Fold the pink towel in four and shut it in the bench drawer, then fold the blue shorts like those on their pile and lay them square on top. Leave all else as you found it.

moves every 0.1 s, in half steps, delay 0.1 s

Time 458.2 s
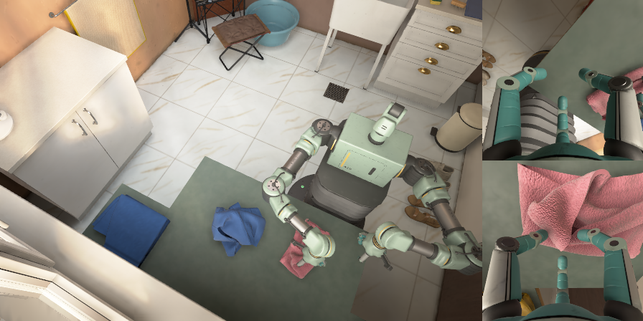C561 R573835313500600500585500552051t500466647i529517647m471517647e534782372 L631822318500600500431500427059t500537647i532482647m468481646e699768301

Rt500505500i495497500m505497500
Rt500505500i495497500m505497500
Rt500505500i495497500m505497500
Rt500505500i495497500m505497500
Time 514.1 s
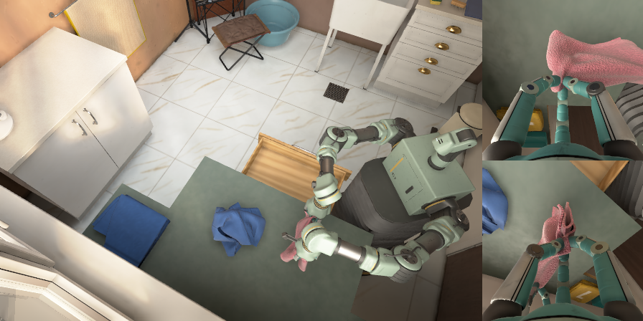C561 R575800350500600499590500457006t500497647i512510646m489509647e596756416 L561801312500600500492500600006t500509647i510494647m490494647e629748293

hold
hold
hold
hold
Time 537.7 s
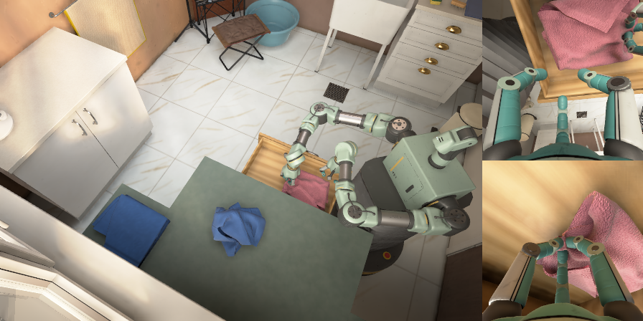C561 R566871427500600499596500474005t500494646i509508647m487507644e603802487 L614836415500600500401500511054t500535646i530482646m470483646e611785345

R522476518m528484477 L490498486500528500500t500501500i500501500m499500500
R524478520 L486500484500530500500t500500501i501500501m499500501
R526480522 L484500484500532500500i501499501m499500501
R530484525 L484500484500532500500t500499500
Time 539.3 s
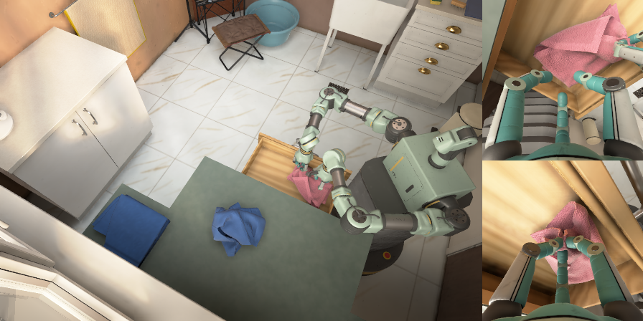C561 R583858441499600494596499473005t500494646i509508647m488507644e617795507 L600839407500600500440500580041t500529647i524486647m476486646e611778337

R514468512 L460520493500540502500i499501500
R512470510494500500500 L458524495500540502500t500498500i500501500
R510474508 L458526497500540502500t500499500i499501500m501500500
R508480506 L462528499500538500500t500496499i495503498m505503498
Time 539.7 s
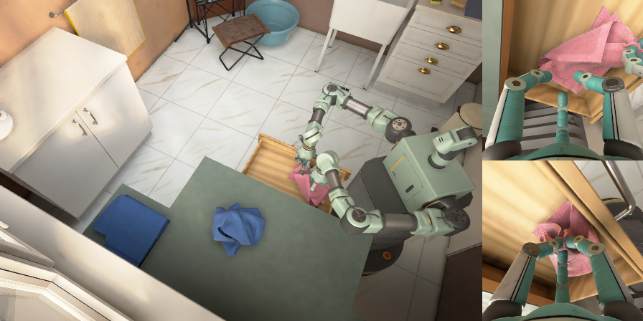C561 R585854443498600491596499473005t500494646i509508647m488507644e619793510 L594843406500600500457500590040t500528647i524486647m476486647e611779338

L464530499500536500500t500499500i499500500m501500500
L468532501500536500500
L470534501500534502500i501499501m499499501
R502496498 L476534504500526502500
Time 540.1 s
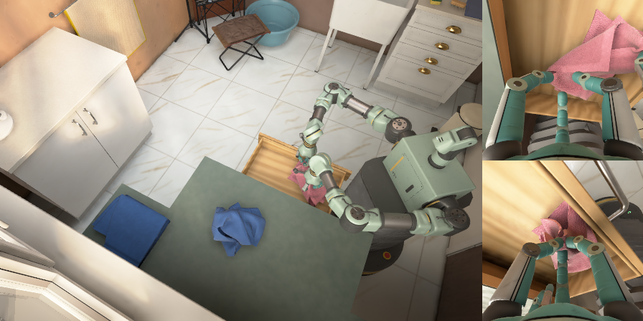C561 R586852444499599490596499474005t500494646i509508647m488507644e620792511 L587848406501600500477500597036t500526646i522487646m478487646e611780340

R502496498500500502500 L480536504
L484538504500506500500
L486542506t500499500i498501500m501501500
L488542504i499500500
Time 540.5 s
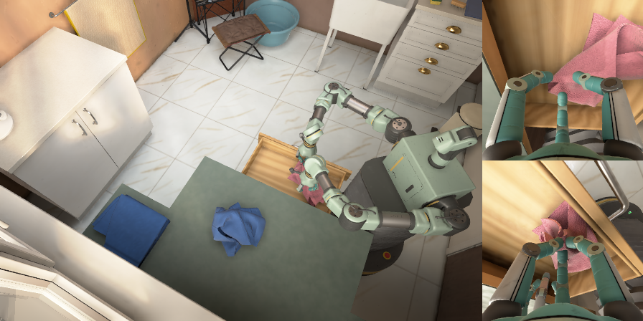C561 R586852444498599490596499474005t500494646i509508647m488507644e620792511 L583854407500600500488500599037t500527647i522487647m477486647e611784343

L490538504i500500499
L494526502i501500500
hold
hold
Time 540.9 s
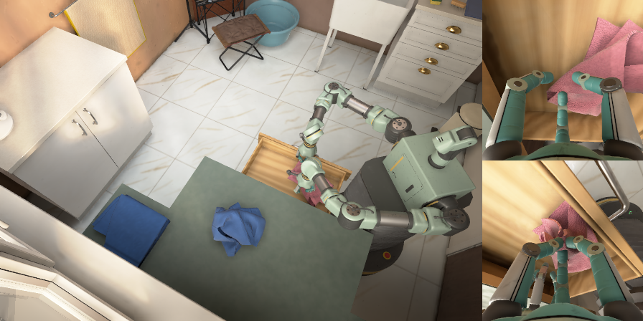C561 R585852444498599490596499474005t500494646i509508647m488507644e620792511 L581860408501600500488500599035t500526647i522487646m478487647e611788345

hold
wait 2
R494500498
R484502498502500500500
R474504498504500498500
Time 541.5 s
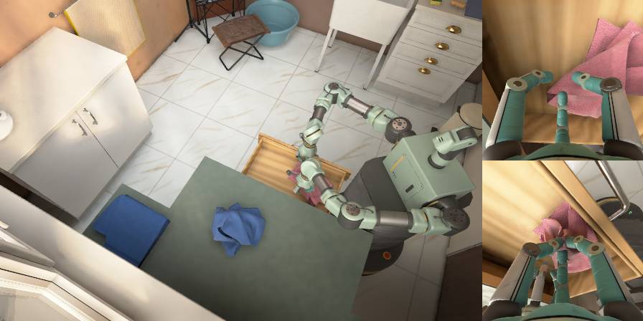C561 R585852444498599490596499473005t500494646i509508647m488507644e620792511 L581861408500600500488500599036t500526647i523487647m478487647e611788346

R470506497506500498500
R464508497508500498500
R462510497508500500500
R460514497508500500500
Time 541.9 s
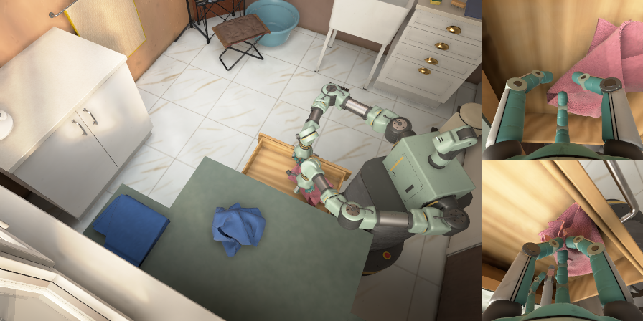C561 R580854444499600493596499473005t500494646i509508647m488507644e617793508 L581861408500600500488500599036t500526647i523487647m478487647e611788346

R460516497508500500500
R458518497508500500500
R458520497508500500500
R458522497506500500500
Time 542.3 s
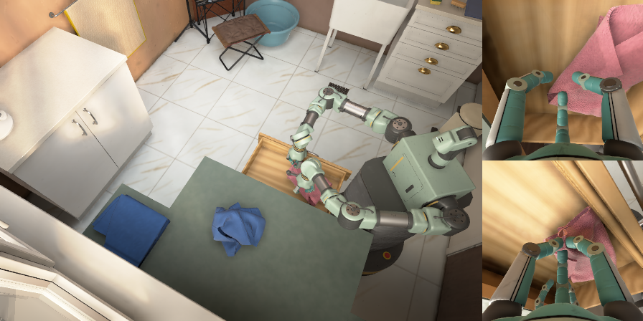C561 R573857444500600498596500473005t500494646i509508647m488507644e613794504 L581861408500600500488500599036t500526647i523487647m478487647e611788346

R458524497
R460528497
R462530497
R468532497
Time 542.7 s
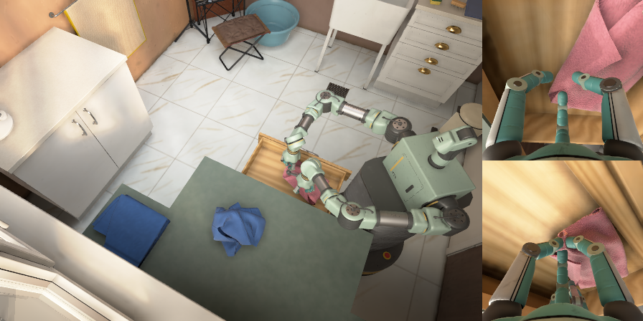C561 R566862444500600499596500473005t500494646i509508647m488507644e610795499 L581861408500600500488500599036t500526647i523487647m478487647e611788346

R472532497
R480532500
R486530498
R494528500
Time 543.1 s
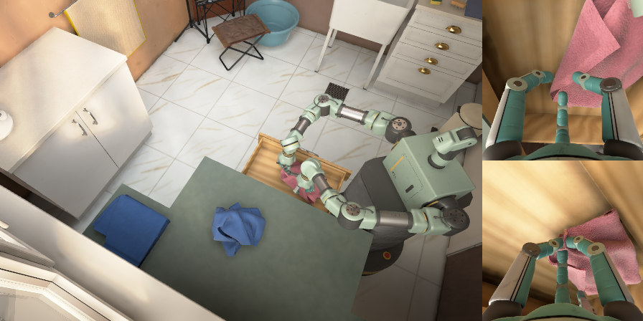C561 R561868443500600499596500473005t500494646i509508647m488507644e608799496 L581861408500600500488500599036t500526647i523487647m478487647e611788346

R498526498
R500518498
R500508498
hold
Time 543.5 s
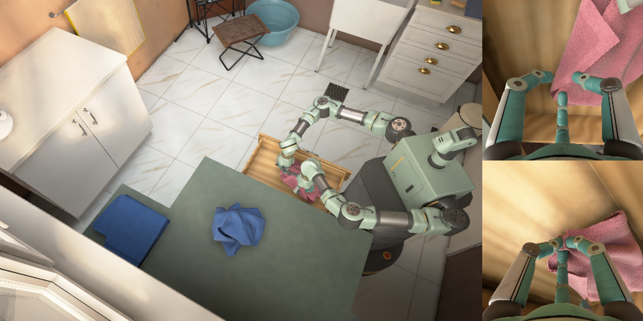C561 R560871443500600499596500473005t500494646i509508647m488507644e608801495 L581861408500600500488500599036t500526647i523487647m478487647e611788346

hold
Rt500527480i465477468m528484478
Rt500516488i475483480m519489487
Rt500493497i499497494m501500498
Rt500479500i516507499m487508502
Rt500475501i519510500m484511503
Rt500478502i520511502m483511504
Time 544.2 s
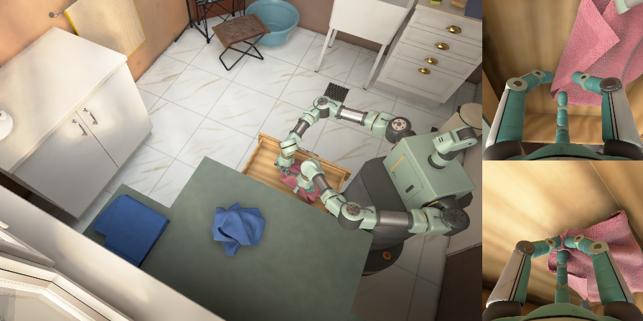C561 R560872443500600499596500473013t500486644i511507644m486508643e608801495 L581861408500600500488500599036t500526647i523487647m478487647e611788346

Rt500491500i509505501m487508502
Rt500499500m490506501
hold
Ri499499500m496503501
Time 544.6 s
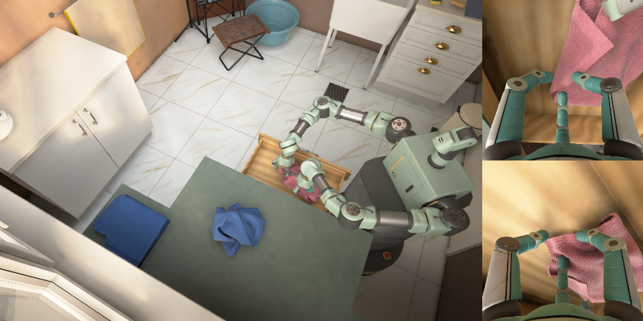C561 R560872443500600499596500473051t500467646i528516646m470518646e608801495 L581861408500600500488500599036t500526647i523487647m478487647e611788346

Rm499501501
Rm500500501
Rm502499500
Rm502499500
Rm503498500
R502496500m503498500
R500490500m503498500
R500482500t500501500i499499500m502499499
R500474500t500506499i492496498m508496498
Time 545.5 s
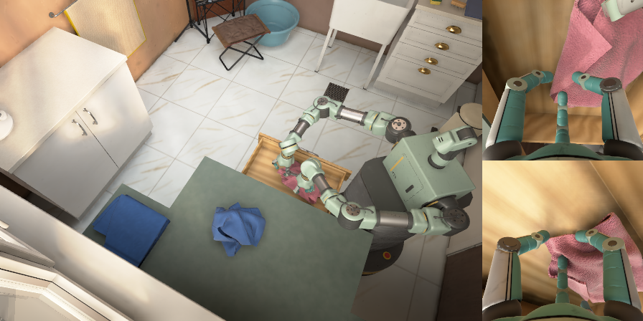C561 R560871443500600499596500473049t500468646i527516646m471517647e608800495 L581861408500600500488500599036t500526647i523487647m478487647e611788346

R500468500t500502500i497499500m504498499
R498464500t500506498i492496497m509495497
R498462500t500498501i503502501m498501501
R498464500
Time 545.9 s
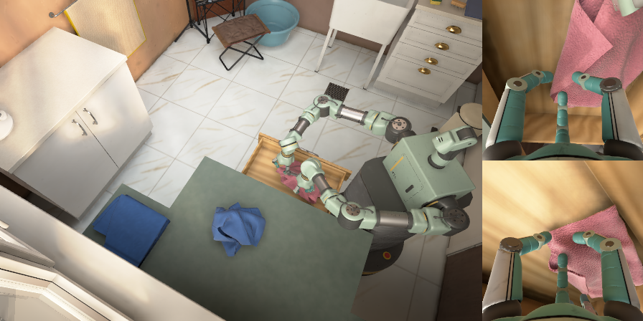C561 R560867444500600499596500473038t500472646i523513645m476514645e607798495 L581861408500600500488500599036t500526647i523487647m478487647e611788346

R500466500
R500470500
R500478500
hold
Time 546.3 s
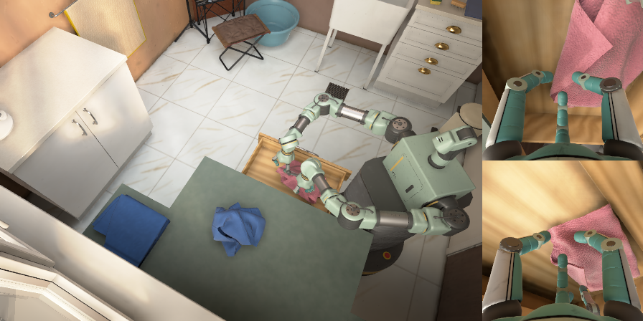C561 R559862444500600500596500473044t500470647i526515646m474515647e607795496 L581861408500600500488500599036t500526647i523487647m478487647e611788346

R502492500
hold
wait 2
R494494506m501500500
R486490512t500501500
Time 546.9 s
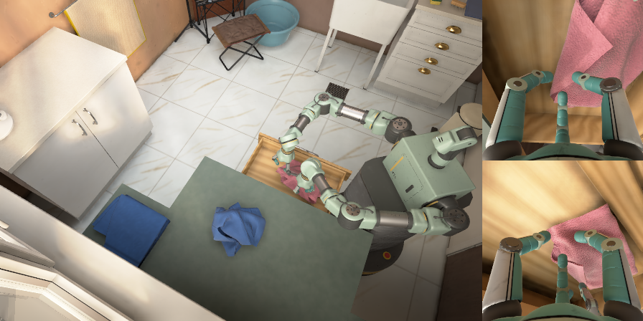C561 R559861444500600500596500473044t500470647i526515646m474515647e607795496 L581861408500600500488500599036t500526647i523487647m478487647e611788346

R476484520t500505499i496497499m505497499
R472480523t500502500i499499500m501499500 L502498498502502500500
R467478527t500504499i495497499m505497499 L502496500502504500500
R463476531t500499500i501501500m499500500 L502494502504510500500
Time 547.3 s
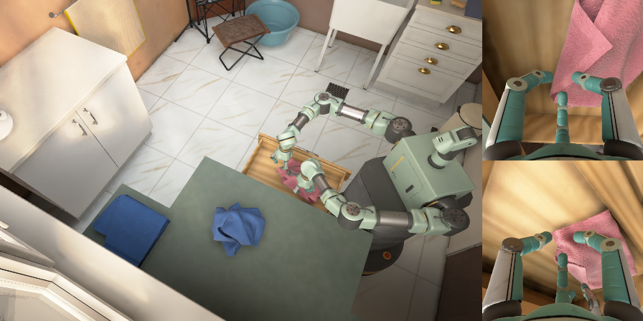C561 R555859447500600499596500473039t500473646i524514646m476514646e606793496 L581861408500600500489500599036t500526647i523487647m478487647e611789345

R461476533i500500501m499500500 L500490504506514500500
R459474533t500499500m499500500 L496488506508518502500
R459474533m500500501 L494488508510520502500
R461474531t500499500m500501500 L492490512510522500500
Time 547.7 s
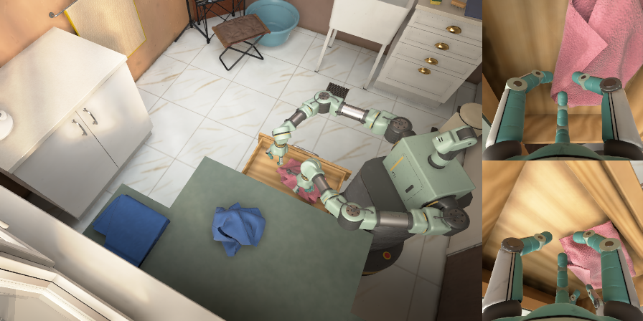C561 R550856452500600499596500473039t500472646i524514647m476513646e606791495 L581860409500600502495498600036t500526647i523487647m478487647e611788345

R463478531t500504499i494497498m505497498 L490492516510524500500
R465478529t500502501i499499500m501499500 L488494520510526500500
R469480527t500504499i494496498m506497498 L488496522510526500500
R476482522t500499500i501500500m498501501 L486496524512526500500
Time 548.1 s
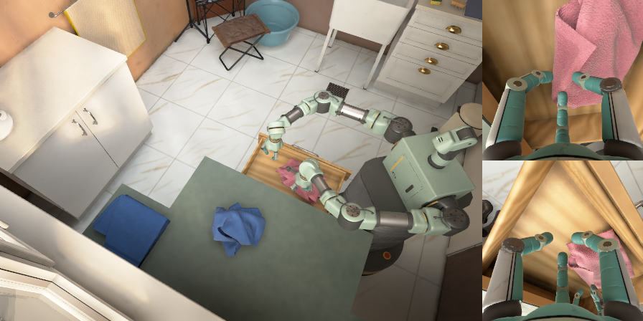C561 R542853458500600499596500473033t500475646i521512646m479512646e604788493 L578859412501600508510491599036t500526647i523487647m478487647e611789346

R486486514t500499500i501501500m499501501 L486496524510524502500
Ri503502501 L486498524510522502500
L484502526
L483508528504508500500
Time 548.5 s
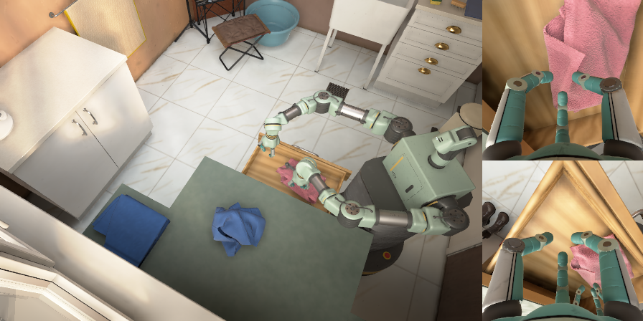C561 R540851460500600499596500473035t500474646i522512646m478513646e603787492 L576859416502599514523486596036t500526647i523487647m478487647e612790349

L483512528
L486514524
R502496498 L492510516
hold
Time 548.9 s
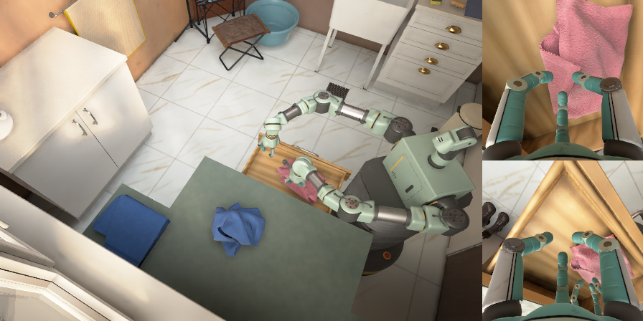C561 R540851460500600499596500473035t500474646i522513646m478513647e603787492 L572862420503599515525485596036t500526647i523487647m478487647e614792357

hold
hold
hold
L502502500
L502510500
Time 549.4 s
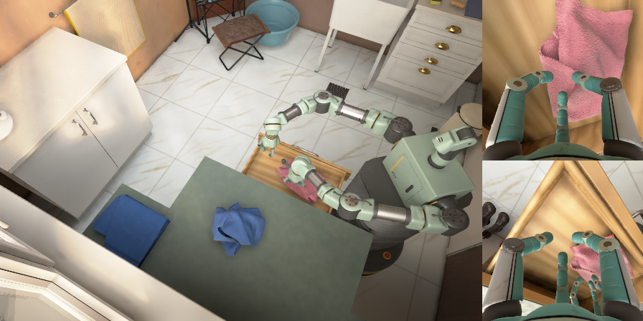C561 R539851460500600500596500473035t500474646i522513646m478513647e603787492 L572862421503599515525485596036t500526647i523487647m478487647e614792357

L502518500
L502522500
L504526500
L504526500
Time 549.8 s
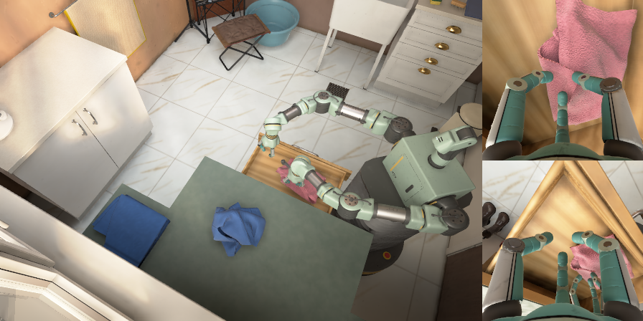C561 R539851460500600499596500473035t500474646i522513646m478513647e603787492 L572865422503599515525485596036t500526647i523487647m478487647e614794359

L502524500
L502518500
L502512498
L504506498
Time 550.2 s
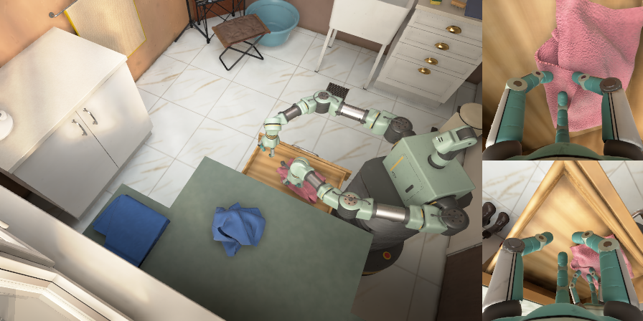C561 R540851460500600500596500473035t500474646i522513646m478513647e603787492 L572869422503599515525485596035t500526646i523487647m478487647e615796360

hold
Lm499499500
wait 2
Lt500496500i495502500m504502500
hold
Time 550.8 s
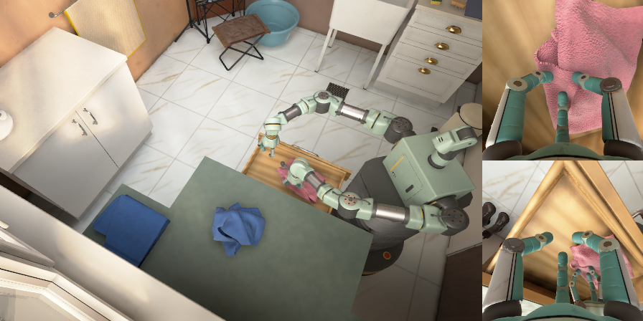C561 R540851460500600499596500473035t500474646i522513646m478513647e603787492 L572870422503599515525485596034t500525646i522488647m479488646e615797360

Lt500496500i495502500
Lt500495500i495503500m504502500
Lt500495500i496503500m504502500
Lt500495500i495503500m504503500
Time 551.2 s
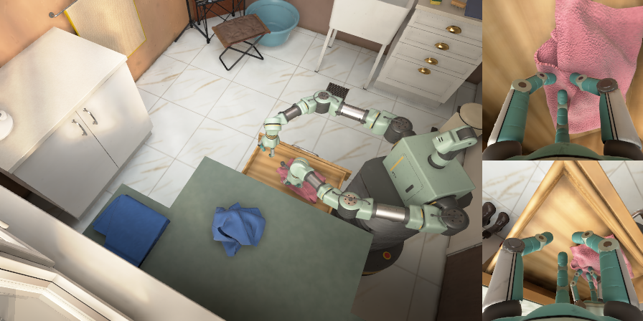C561 R540851460500600499596500473035t500474646i522513646m478513647e603787492 L572870422503599515525485596024t500520647i516491647m483489647e615797360

Lt500494500i495503500m504503500
Lt500494500i495503500m504503500
Lt500493499i495503499m504503500
Lt500498499i494503499m505503500
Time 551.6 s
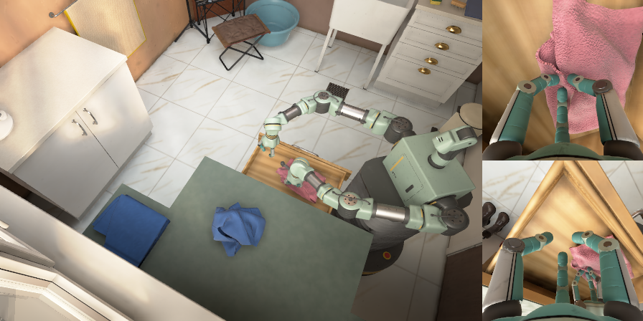C561 R540851460500600499596500473035t500474646i522513646m478513647e603787492 L572870422503599515525485596015t500516648i511493647m486491647e615797360

Li494503500m505504500
Lt500500499i495503500m506504499
Li495503499m506504499
Li494504499m506504499
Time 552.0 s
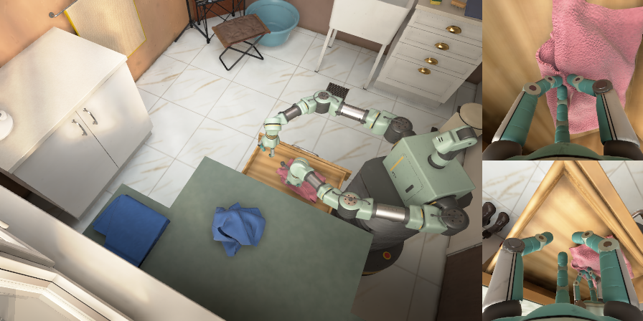C561 R539851460500600500596500473035t500474646i522513646m478513647e603787492 L572870422503599515525485596008t500517647i506496647m491494648e615797360

Li494504499m506504499
Lm506504499
Lm507505499
Lt500493497i490505494m509506494
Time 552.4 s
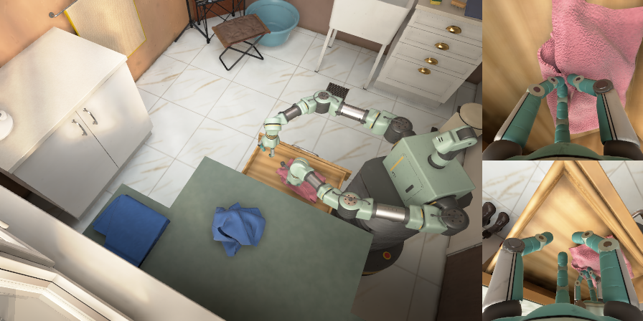C561 R540851460500600500596500473035t500474646i522513646m478513647e603787492 L572870422503599515525485596005t500518647i505498649m493496649e615797360

Lt500482491i476513482m523513482
Lt500472483i465519467m534519467
Lt500469481i462521462m536520464
Lt500470481
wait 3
L504488496
L502478492
L502468488
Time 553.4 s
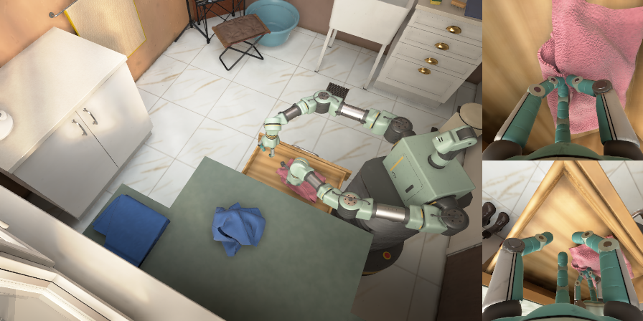C561 R540851460500600499596500473035t500474646i522513646m478513647e603787492 L572870422502599515525485596001t500515646i504499648m495498647e615797360

L502462484
L504456482
L504452480500498500500
L506450478498496500500
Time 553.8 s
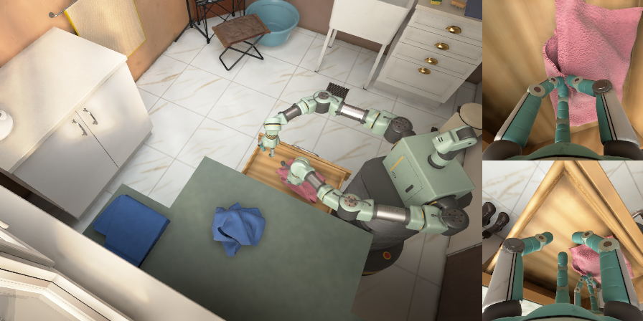C561 R539851460500600499596500473035t500474646i522513646m478513647e603787492 L572865420502599515525485596001t500515646i504499648m495498647e614793356

L504450476498492500500
L508450474498490498500e492476476
L509452472498490498500e495478472
L511456472498490498500e494480474
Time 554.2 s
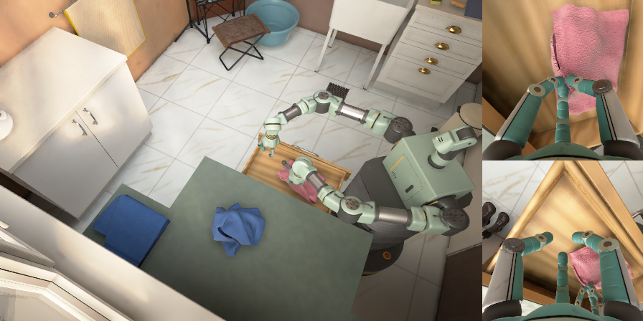C561 R539851460500600499596500473035t500474646i522513646m478513647e603787492 L572857417502599514522486597001t500515646i504499648m495498647e612788352

L511458472496492500500e496478474
L510464476496492500500
L510470480498494500500
L508478486
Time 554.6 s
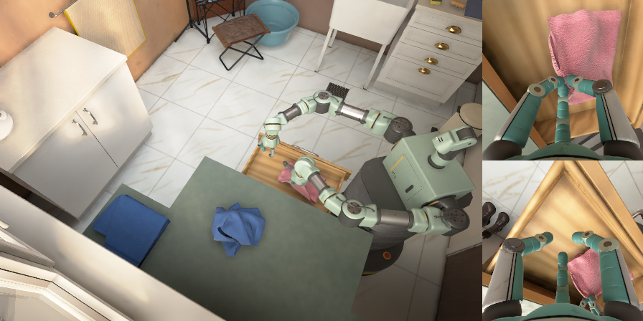C561 R539851460500600499596500473035t500474646i522513646m478513647e603788492 L573851412502599512517487598001t500515646i504499648m495498647e611785346

hold
hold
hold
hold
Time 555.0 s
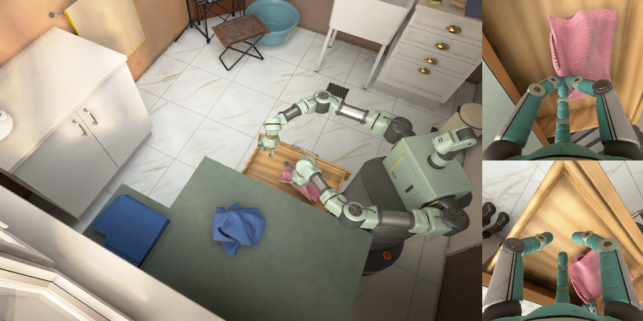C561 R539851460500600499596500473035t500474646i522513646m478513647e603788492 L574849411502599512515488598001t500515646i504499648m495498647e611783344

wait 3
R506490500498494502500 L504488496498504500500
R510482500494488502500m499500500 L506478496498508500500
R514472502492482504500 L508468496498512502500
R516468504490478506500t500499500i501501500 L512462496498516502500
R518464504488476508500 L512456496498518502500
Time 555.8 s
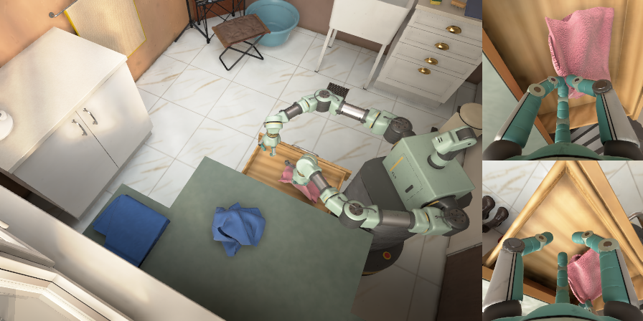C561 R541848461498600496598501481036t500474646i522513646m477513647e605786495 L575845411502599511520489597001t500515646i504499648m495498647e611780344

R520464502488474508500i501501500m499501500 L514454494498522502500
R522462502486472508500 L512450494498522502500
R524460502486470508500t500499500i501500500m499501500 L514450494498524504500
R528460503484468508500 L514446496498524504500
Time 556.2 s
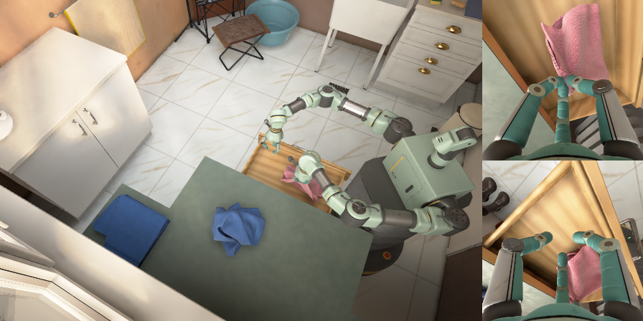C561 R543843461495599489600504494038t500473646i523514646m476514647e608785499 L576839410502600510530490595001t500515646i504499648m495499647e611776344

R530460503484466510500t500499500i501501500 L516446496496526504500
R532460501484464510500m499500500 L516442496496528502500
R532462501484464510500t500499500i501501500m499501500 L518442494496528502500
R534464499482464512500 L518442494496530502500
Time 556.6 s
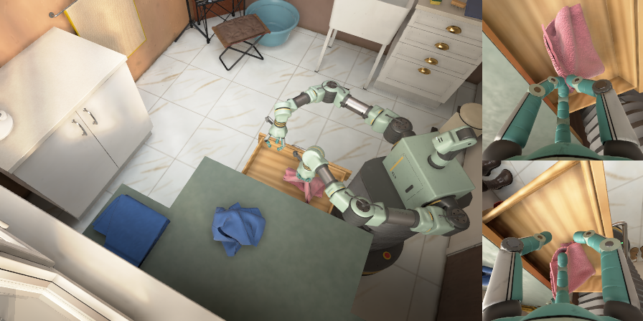C561 R548837461493598479599509512040t500472646i524514647m476514647e613784505 L578830410501600507544493589001t500515646i504498648m494499647e612769343

R534466499480466512500t500499500i501500500 L518442494498530502500
R538468497476468516500 L518442494498532502500
R540470499474470518500t500499500i501500500m499500500 L518442494498532502500
R542470497472472519500 L518440494498532502500
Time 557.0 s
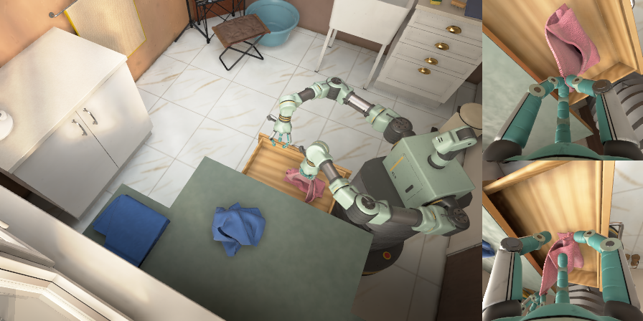C561 R553832461492594467594519529042t500471646i525514647m475515647e619784511 L580822409501600506559495581001t500515646i504498648m494499647e613762343

R544472495470472519500 L518442494498532502500
R544472493470472519500 L518442494498532502500
R546474493470474517500t500499500i501501500 L518444494498532502500
R546476491472474517500 L518446492496530502500
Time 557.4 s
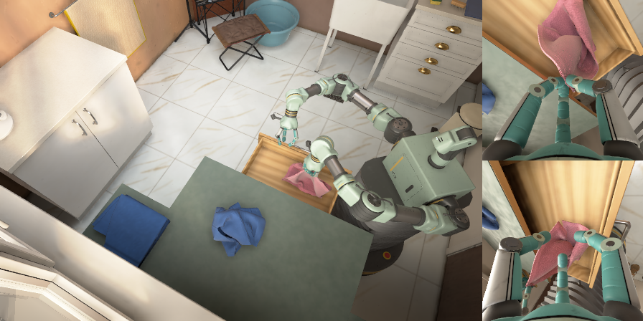C561 R559828460488586451586534539043t500470646i526515647m474515647e628785518 L583813408501600504572496569001t500515646i503498648m494499647e614755343

R548476491472474517500m499501500 L518446492496530500500
R548478489472474517500 L518448494498530500500
R548480489474476518500 L518450494498530500500
R546484489474476518500 L518452496498528502500
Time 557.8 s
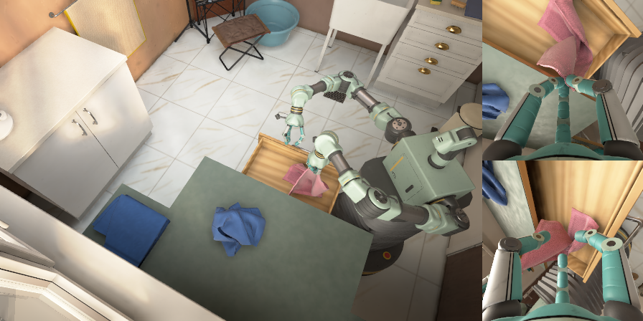C561 R567824458489575435574550545045t500470646i526515647m474515647e639785524 L586804407501600502584498554001t500515646i503498648m494499647e617747343

R544486487476478518500t500499500 L516456494498526502500i464521463
R544488487476478516500 L516458494498526502500
R542488487478480516500 L514460494498524500500
R540488489480480514500 L514462496498522500500
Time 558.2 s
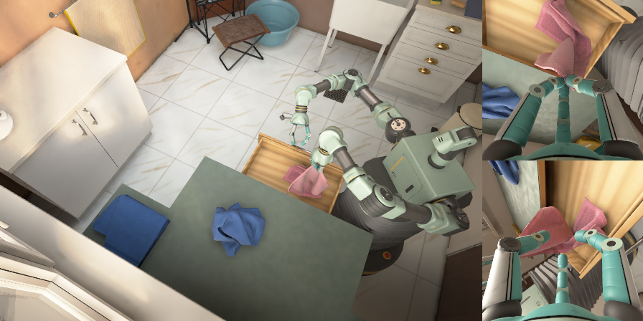C561 R573823456490566425565561546046t500469646i526515647m473516647e643785527 L588798407501600501590499543001t500515646i503498648m494499647e619743343

R538490489482482512500i501500500m499500500 L514466496498520500500
R536492489482484512500 L512470496498520502500
R532494489484486510500 L512474496500516502500
L510480496500512502500
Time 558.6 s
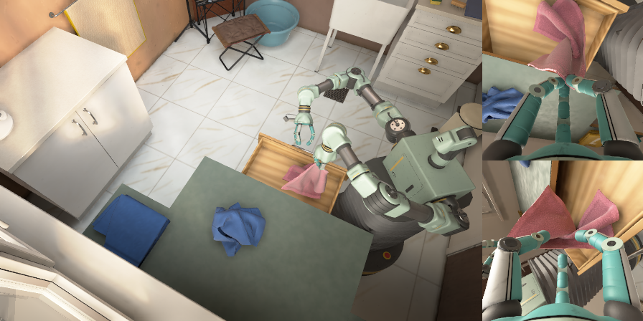C561 R580821454494556417555571544047t500469646i527515647m473516647e649784529 L589792407500600500595500531001t500515646i503498648m494499647e621738343

L506488496500506500500
L504494498
hold
hold
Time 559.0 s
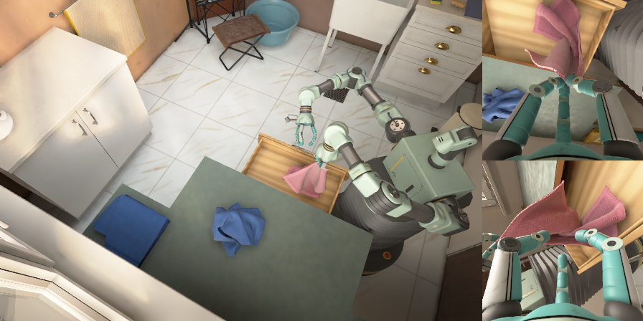C561 R581821453495554416553573544047t500469646i527515647m473516647e649784529 L590791406500600500596500529001t500515646i503498648m494500647e622737343

hold
hold
hold
hold
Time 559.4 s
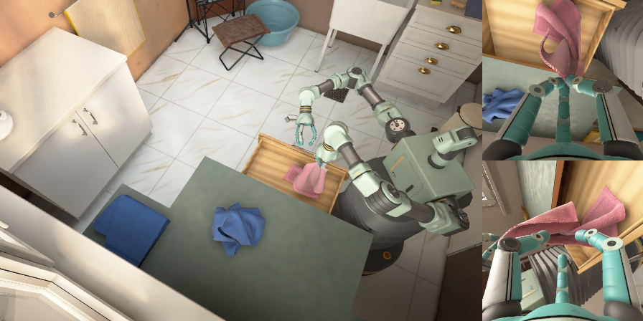C561 R581821453495554416553573544047t500469646i527515647m473516647e649784529 L590791406500600500596500529001t500515646i503498648m494500647e622737343

hold
hold
hold
hold
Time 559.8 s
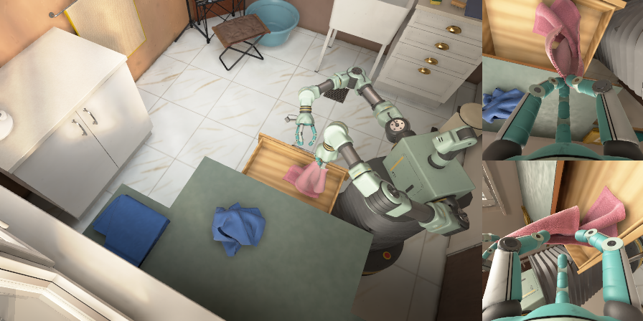C561 R581821453495554416553573544047t500469646i527515647m473516647e649784529 L590791406500600500596500529001t500515646i503498648m494500647e622737343

hold
hold
hold
hold
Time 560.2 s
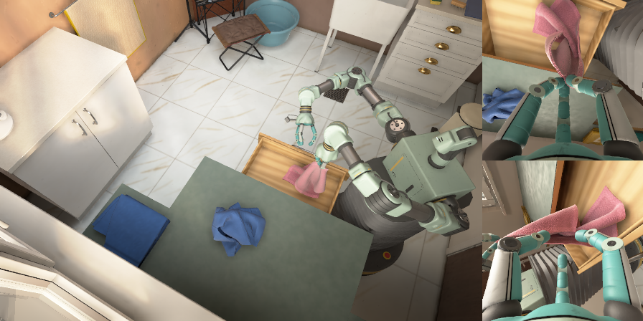C561 R581821453495554416553573544047t500469646i527515647m473516647e649784529 L590791406500600500596500529001t500515646i503498648m494500647e622737343

hold
hold
hold
hold
